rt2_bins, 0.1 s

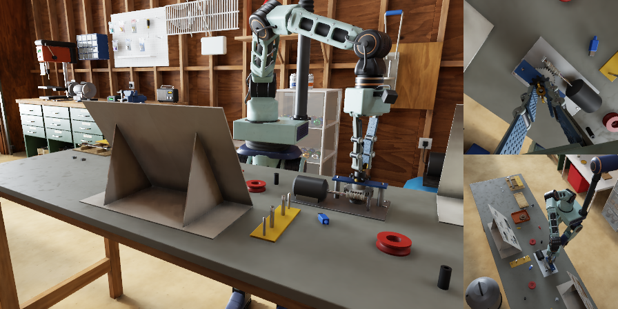R 444 427 116, 0 1 -100, 78 -62 0, 18. Base. Camera 1291 471 322, -87 -43 -24, -44 90 0

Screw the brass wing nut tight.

0 128 128 128 128 128 108 255 128 128 128
